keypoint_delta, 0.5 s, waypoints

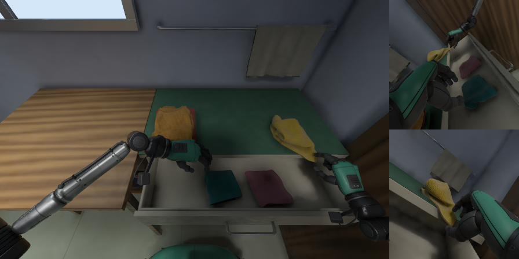R 454 511 293, -5 62 78, -4 -78 62, 23, tips 15 21 124, 15 74 126, 6 44 74, -9 40 66, -22 39 59. L 13 476 250, 34 94 2, -94 34 -7, 34, tips 15 -22 125, 21 -71 126, 4 -71 125, -13 -72 122, -28 -74 109. Base. Head 0 41. Camera 1297, 0 75 67, 100 0 0

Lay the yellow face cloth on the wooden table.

R500508504500510493499485512t500489501i500510500m500500500r500500500l500500500 L500500500t500500500i500500500m500500500r500501500l500500500 B500500500
